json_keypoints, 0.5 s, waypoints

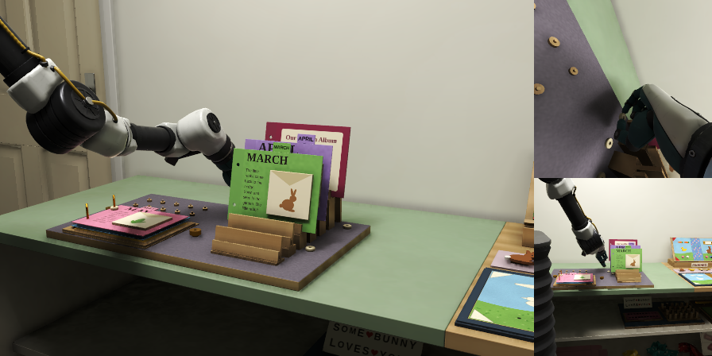R 465 -582 45, -5 -44 -90, 99 -11 0, 5, tips 18 32 107, 18 60 108, 6 43 69, -10 41 61, -21 40 55. Base. Camera -781 -877 400, 95 20 -23, 20 -98 -1
{"arm": {"points": [471.1, -528.9, 152.6, 453.1, -580.3, 45.0, 477.8, -583.0, 45.0], "thumb": [17.7, 32.0, 106.6], "index": [18.0, 60.2, 108.3], "middle": [6.4, 43.4, 68.7], "ring": [-9.5, 40.8, 61.3], "little": [-21.5, 40.3, 55.4]}, "base": [0.0, 0.0, 0.000]}

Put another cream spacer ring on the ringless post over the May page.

{"arm": {"points": [471.3, -529.1, 172.7, 455.1, -580.7, 65.1, 476.3, -583.1, 65.1], "thumb": [17.6, 33.4, 105.3], "index": [18.1, 56.5, 106.7], "middle": [6.3, 43.5, 69.2], "ring": [-9.6, 40.9, 61.1], "little": [-21.1, 39.8, 55.8]}}
